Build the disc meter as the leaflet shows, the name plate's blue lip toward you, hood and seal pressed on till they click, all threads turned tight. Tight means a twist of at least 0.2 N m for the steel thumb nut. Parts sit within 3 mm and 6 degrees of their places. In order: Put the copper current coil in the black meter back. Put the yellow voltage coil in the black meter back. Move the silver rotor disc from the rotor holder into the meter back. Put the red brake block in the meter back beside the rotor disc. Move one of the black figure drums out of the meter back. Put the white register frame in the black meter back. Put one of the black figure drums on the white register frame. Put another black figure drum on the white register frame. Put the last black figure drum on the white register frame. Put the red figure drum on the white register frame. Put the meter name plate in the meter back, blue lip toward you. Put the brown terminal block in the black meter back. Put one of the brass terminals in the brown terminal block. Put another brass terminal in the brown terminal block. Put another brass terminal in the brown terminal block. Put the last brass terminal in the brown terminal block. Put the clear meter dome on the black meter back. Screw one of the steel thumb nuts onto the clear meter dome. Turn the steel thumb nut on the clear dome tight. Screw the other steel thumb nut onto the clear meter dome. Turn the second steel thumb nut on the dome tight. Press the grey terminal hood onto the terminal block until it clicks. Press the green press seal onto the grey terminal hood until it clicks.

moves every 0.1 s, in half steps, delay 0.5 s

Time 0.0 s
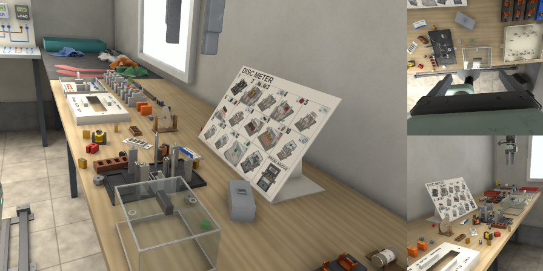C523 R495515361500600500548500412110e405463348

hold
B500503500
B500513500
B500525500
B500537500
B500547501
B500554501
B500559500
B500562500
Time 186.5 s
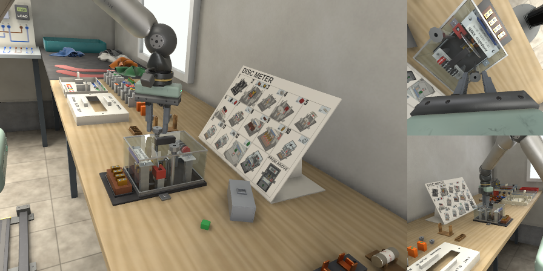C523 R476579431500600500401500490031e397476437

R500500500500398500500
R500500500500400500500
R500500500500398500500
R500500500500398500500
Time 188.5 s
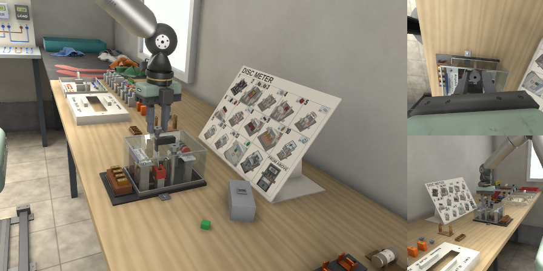C523 R476579431500600500563500578031e401473413

hold
R500500500500500500484
hold
hold
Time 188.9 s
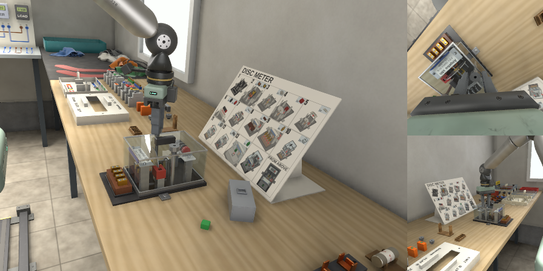C523 R476579431500600500504500600031e401473409

hold
R500500500500500500491
hold
hold
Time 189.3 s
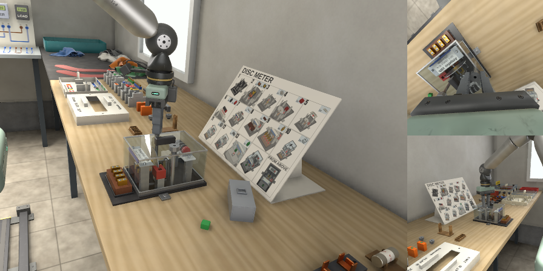C523 R476579431500600500503500600023e401473409

R500500500500544500500
R500500500500588500500
R500500500500600500500
R500500500500602500500
R500500500500602500500
R500500500500600500500
R500500500500602500500
R500500500500602500500
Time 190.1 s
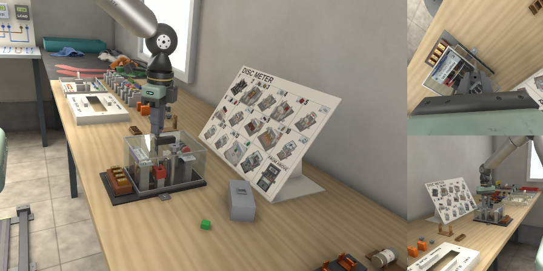C523 R476579431500600500553500585023e401473412

R500500500500602500500
R500502500500602500500
R500502500500600500500
R500502500500602500500
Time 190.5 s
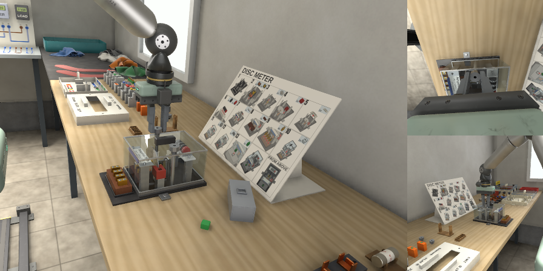C523 R476579431500600500595500532023e400473416

R500502500500602500500e495504527
R500502500500602500500
R500502500500600500500
R500502500500600500500
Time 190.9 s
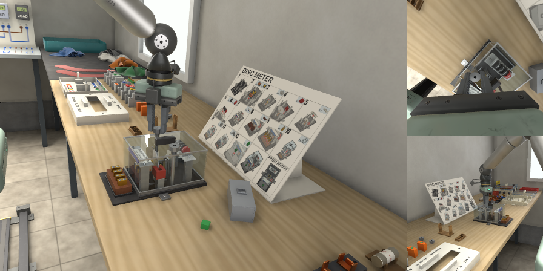C523 R476579431500600500585500447023e399473420

R500502500500602500500
R500502500500602500500
R500502500500600500500
R500502500500602500500
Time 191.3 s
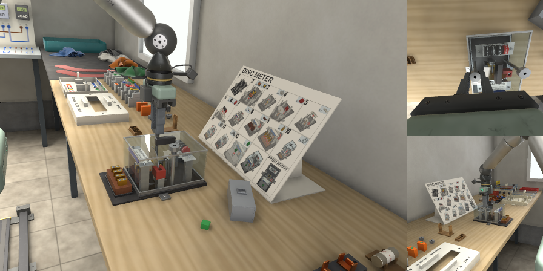C523 R476579431500600500532500405023e398474425

R500502500500602500500
R500502500500602500500
R500502500500602500500
R500502500500600500500
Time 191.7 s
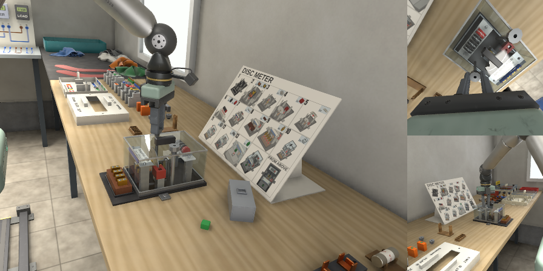C523 R476579431500600500448500415023e397474430

R500502500500602500500e498512536
R500502500500602500500
R500502500500600500500
R500502500500594500500
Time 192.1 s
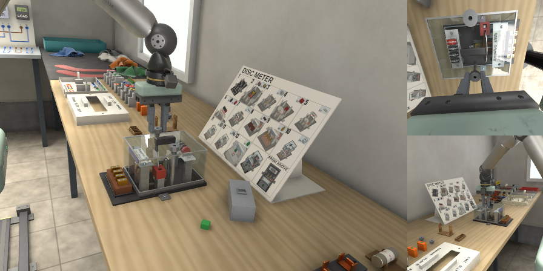C523 R476579431500600500405500468023e397476435

R500502500500558500500
R500502500500520500500
hold
hold
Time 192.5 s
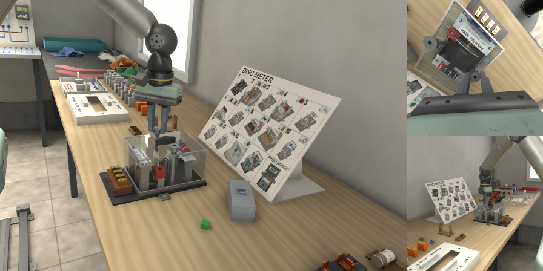C523 R476579431500600500410500544023e396479443

R500502500500498500510
R500502500500498500508
hold
hold
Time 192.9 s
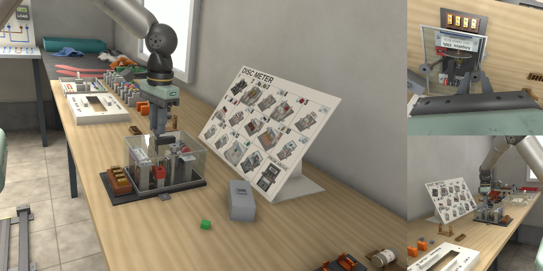C523 R476579431500600500432500573023e396480446

R500500500500492500500
R500500500500456500500
R500500498500418500500
R500500500500402500500
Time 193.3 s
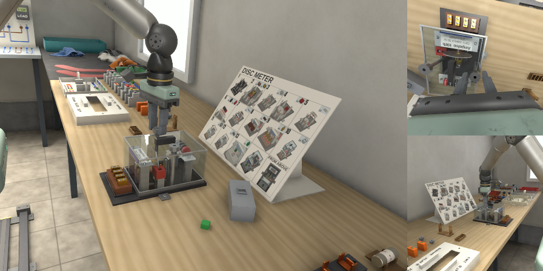C523 R476579431500600500431500573031e396480446

R500498500500400500500
R500498500500398500500
R500500500500398500500
R500502500500400500500
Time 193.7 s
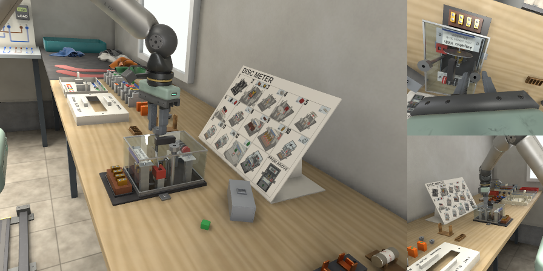C523 R476579431500600500416500555031e397478442

R500500500500398500500
R500498500500398502500
R500500502500400502500
R500500500500400500500
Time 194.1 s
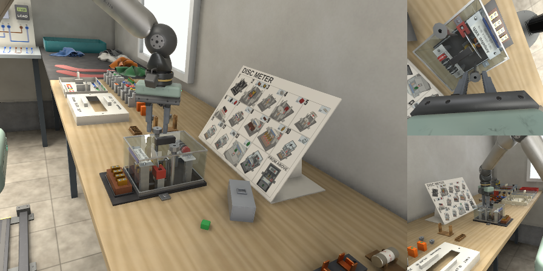C523 R476579430500600500402500480031e397476435

R500500500500398500500
R500500500500398500500
R500500500500400500500
R500500500500400500500
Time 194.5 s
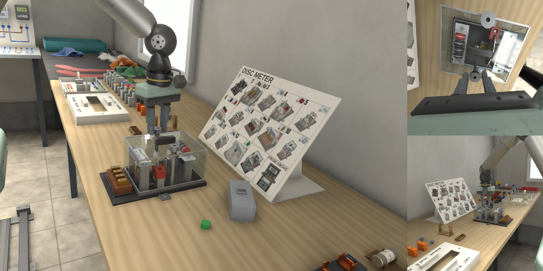C523 R476579431500600500445500416031e398474429

R500500500500398500500
R500500500500398500500
R500500500500400500500e503500488
R500500500500400500500
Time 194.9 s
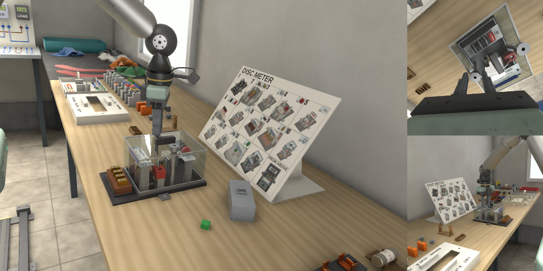C523 R476579431500600500520500402031e398473424

R500500500500398500500
R500500500500398500500
R500500500500398500500
R500500500500398500500
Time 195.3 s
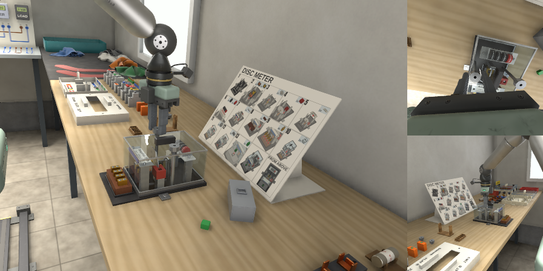C523 R476579431500600500583500445031e399473420

R500500500500400500500
R500500500500400500500
R500500500500398500500
R500502500500398500500
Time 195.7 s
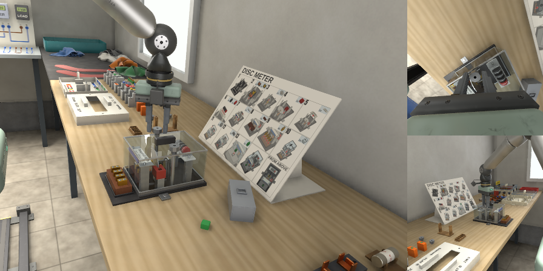C523 R476579431500600500598500520031e400473416

R500502500500406500500
R500500498500442500500
hold
R500500500500498500500
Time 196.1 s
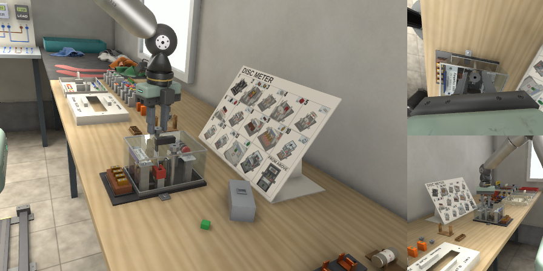C523 R476579431500600500555500583031e401473411

R500500502500500500484
hold
hold
hold
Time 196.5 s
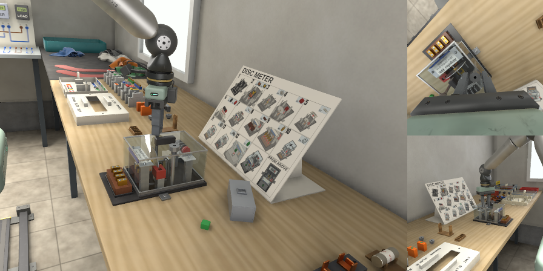C523 R476579430500600500503500600031e402473409

R500500500500500500491
hold
hold
R500500500500544500500
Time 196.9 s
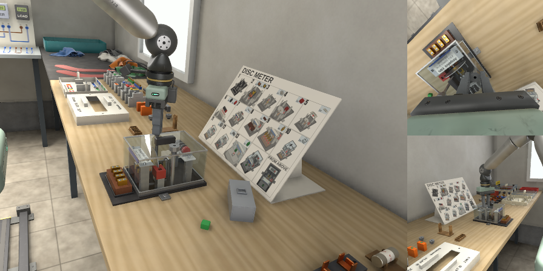C523 R476579431500600500503500600023e402473409

R500500500500588500500
R500500500500600500500
R500500500500600500500
R500500500500602500500
R500500500500602500500
R500500500500602500500
R500500500500602500500
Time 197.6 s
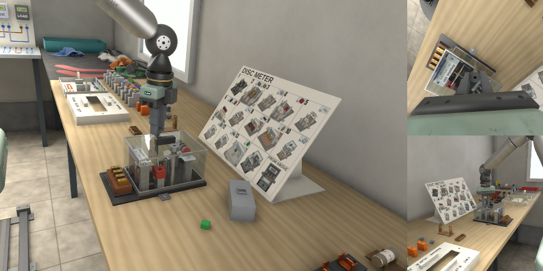C523 R476579431500600500553500585023e401473412

R500500500500600500500e495500525
R500500500500600500500
R500500500500602500500
R500500500500602500500
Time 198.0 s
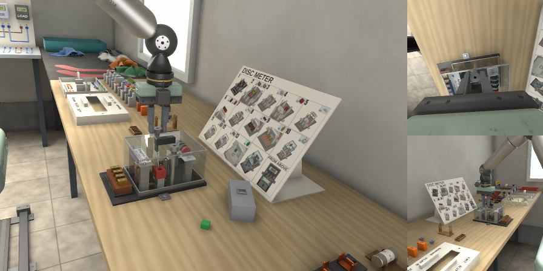C523 R476579431500600500599500513023e400473416

R500500500500602500500
R500500500500602500500
R500500500500602500500
R500500500500602500500
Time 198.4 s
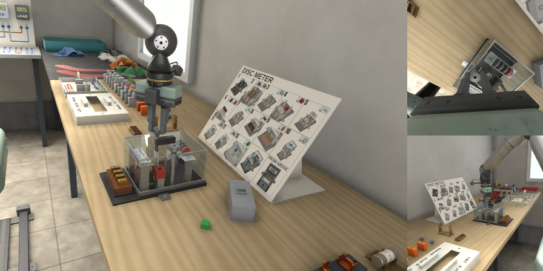C523 R476579431500600500585500447023e399473421

R500500500500600500500
R500500500500600500500
R500500500500602500500
R500500500500602500500
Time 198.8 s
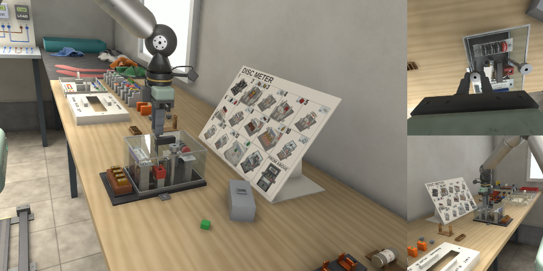C523 R476579431500600500522500403023e398474425

R500500500500602500500e498508532
R500500500500602500500
R500500500500602500500
R500500500500600500500
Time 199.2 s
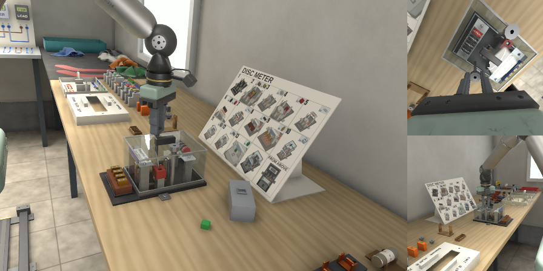C523 R476579431500600500447500415023e398474429

R500500500500600500500
R500500500500600500500
R500500500500602500500
R500500500500596500500
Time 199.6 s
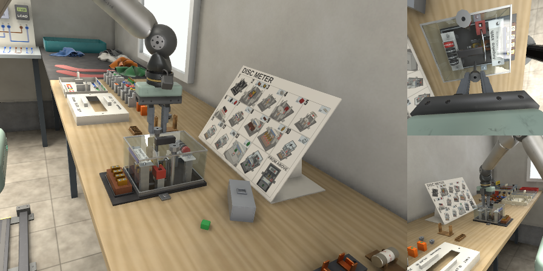C523 R476579431500600500401500487023e397476436

R500500500500558500500
R500500500500518500500
hold
R500500500500500500500
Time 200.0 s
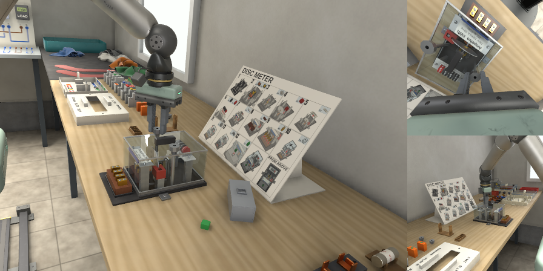C523 R476579431500600500415500553023e397479443

R500500500500500500510
R500500500500500500508
R500500500500492500500
R500500500500456500500
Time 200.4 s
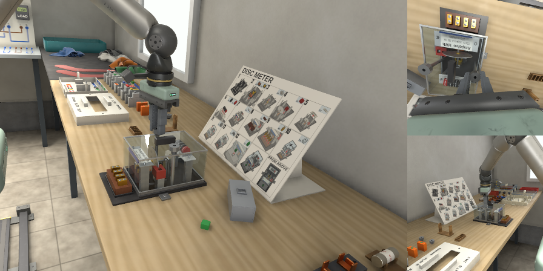C523 R476579431500600500431500573023e396480445

R500500498500418500500
R500500500500402500500
R500500500500400500500
R500500500500398500500
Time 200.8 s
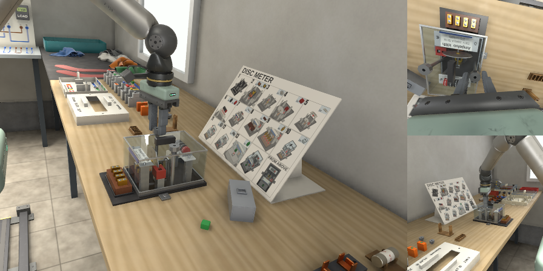C523 R476579431500600500430500571031e396480445

R500500500500398500500
R500500502500400500500
R500500500500400500500
R500500500500398500500
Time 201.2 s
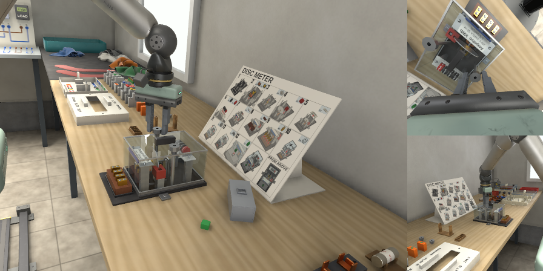C523 R476579431500600500400500509031e397477438

R500500500500398502500
R500500500500400500500
R500500500500398500500
R500500500500398500500
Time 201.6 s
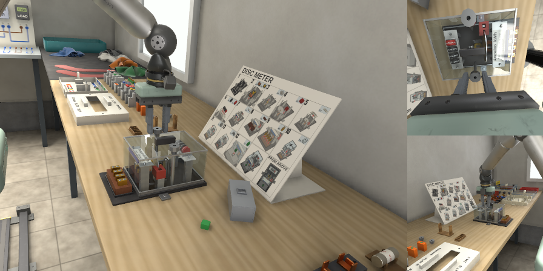C523 R476579430501600500430500429031e397475432

R500500500500400500500
R500500500500400500500e503498488
R500500500500400500500
R500500500500398500500
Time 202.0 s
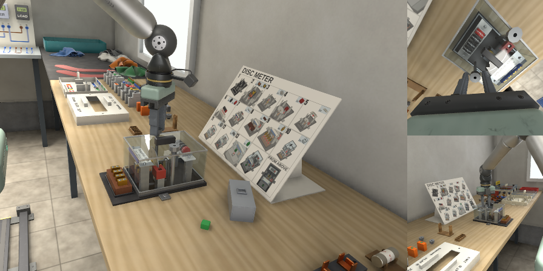C523 R476579431500600500491500400031e398474426

R500498500500398500500
R500500500500398500500
R500500500500398500500
R500500500500400500500
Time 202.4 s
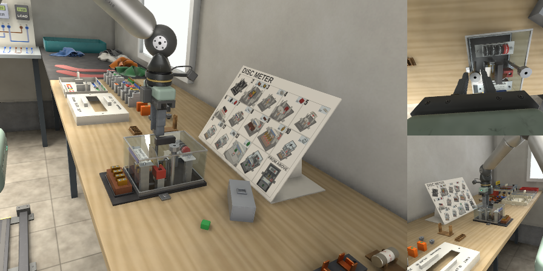C523 R476579431500600500564500423031e399473422

R500500500500400500500
R500500500500400500500
R500500500500406500500
R500502500500442500500
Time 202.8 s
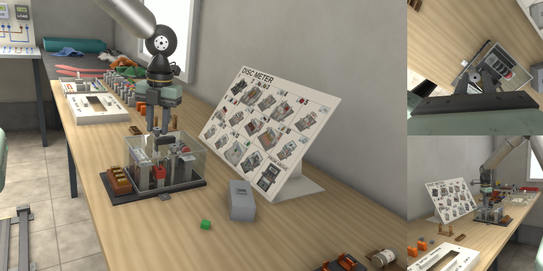C523 R476579431500600500600500501031e400473418

R500502500500480500500
hold
R500500500500500500484
hold
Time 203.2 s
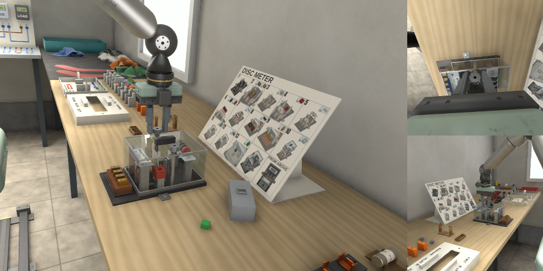C523 R476579431500600500578500562031e401473414

hold
hold
R500498500500502500491
hold
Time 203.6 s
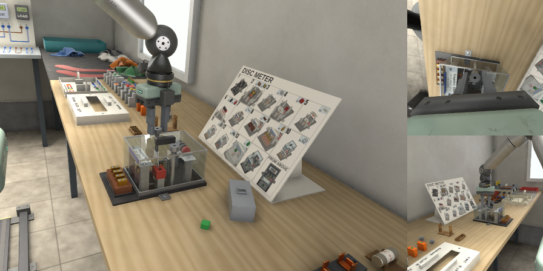C523 R476579431500600500572500569023e401473413

hold
hold
hold
hold
hold
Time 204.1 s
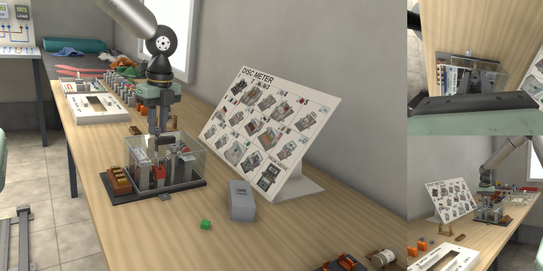C523 R476579431500600500573500568023e401473413

R500498500500544500500
R500498500500588500500
R500498500500602500500
R500498500500602500500
R500498500500602500500
R500498500500602500500
R500498500500602500500
R500498500500602500500
